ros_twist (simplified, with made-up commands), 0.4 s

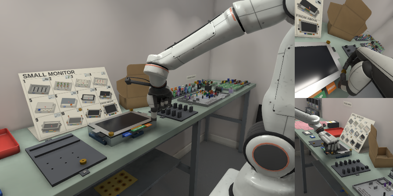R 515 -53 39, 4 -3 -100, 57 -82 4, 4, tips 25 49 155, 25 84 157, 9 64 89, -15 61 79, -31 60 72. Base. Camera 11 531 339, 66 -71 -25, -73 -68 -2

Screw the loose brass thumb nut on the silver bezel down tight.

twist: {linear: {x: -0.001, y: 0.003, z: 0.000}, angular: {x: -0.01, y: 0.00, z: -1.86}}
gripper: {position: 0.000}
thumb: {thumb_x: 0.000, thumb_y: 0.000, thumb_z: 0.000}
index: {index_x: 0.000, index_y: 0.000, index_z: 0.000}
middle: {middle_x: 0.000, middle_y: 0.000, middle_z: 0.000}
ring: {ring_x: 0.000, ring_y: 0.000, ring_z: 0.000}
little: {little_x: 0.000, little_y: 0.000, little_z: 0.000}
cmd_vel: {linear: {x: 0.000, y: 0.000}, angular: {z: 0.000}}
